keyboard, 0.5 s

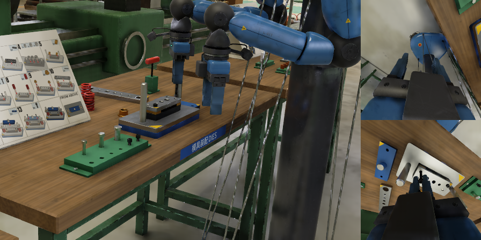R 16 393 1657, 0 100 0, 17 0 -99, 12. L 105 375 1317, 0 100 0, -23 0 97, 65. Base. Camera 529, 2 30 95, 100 -7 0

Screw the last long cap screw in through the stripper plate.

R> a2 f10 q1 x12
